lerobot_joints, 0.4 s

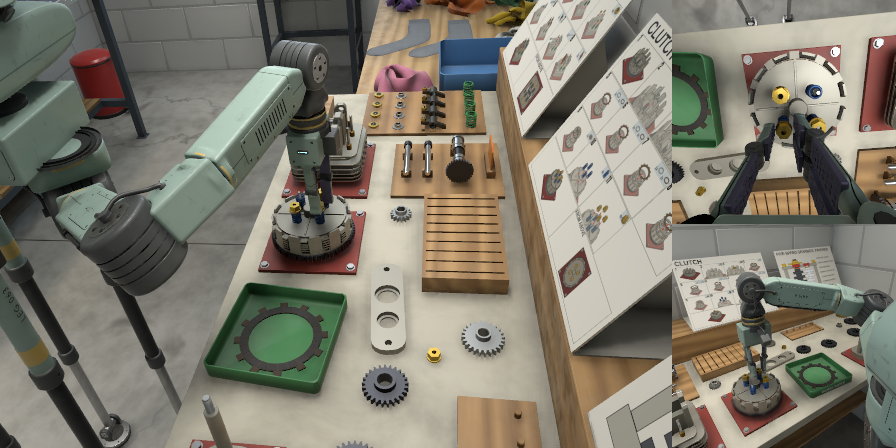R joints 50 106 -68 114 -66 102 -106, 621 78 117, 0 0 -100, 7 100 0, 23. Torso joints 595. Base. Camera 832 -716 691, -18 77 -61, 98 16 -9
{"j1.pos": 49.7, "j2.pos": 105.8, "j3.pos": -68.5, "j4.pos": 114.4, "j5.pos": -66.1, "j6.pos": 102.0, "j7.pos": -105.5, "grip.pos": 19, "t1.pos": 595.1, "forward.pos": 0.0, "left.pos": 0.0, "turn_left.pos": 0.0}

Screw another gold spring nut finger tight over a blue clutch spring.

{"j1.pos": 49.2, "j2.pos": 104.8, "j3.pos": -67.7, "j4.pos": 114.3, "j5.pos": -66.6, "j6.pos": 103.2, "j7.pos": -135.1, "grip.pos": 0, "t1.pos": 593.7, "forward.pos": 0.0, "left.pos": 0.0, "turn_left.pos": 0.0}
